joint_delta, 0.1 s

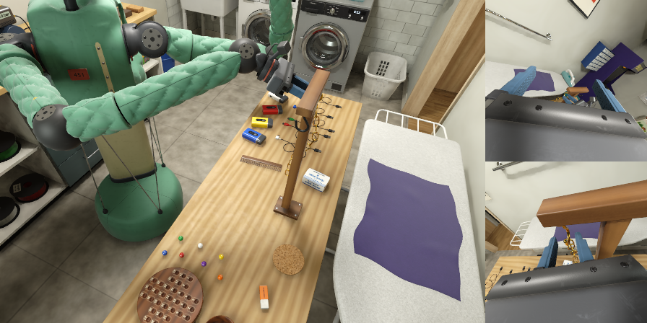R joints 92 -16 -74 76 -137 52 47, 717 593 432, 52 76 -39, 82 -57 -1, 34. L joints 27 73 45 120 66 -90 -140, 479 706 690, 97 19 -16, 24 -90 36, 110. Torso joints 591. Camera 1273 158 860, -64 28 -72, 36 93 4

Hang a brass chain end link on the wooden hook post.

R500502500503500502501500
